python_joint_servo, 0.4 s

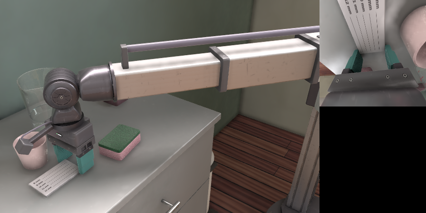R joints 37 206 206 0 -90 -41, 700 -488 14, 0 0 -100, 8 -100 0, 59. Torso joints 567. Camera 1020 18 490, -67 -54 -51, -62 79 -1
arm.servo_j([0.643, 0.206, 0.206, 0.000, -1.570, -0.720])
arm.gripper.move(0.059)
torso.move(0.567)

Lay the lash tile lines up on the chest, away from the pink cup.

arm.servo_j([0.636, 0.199, 0.199, -0.001, -1.570, -0.713])
arm.gripper.move(0.076)
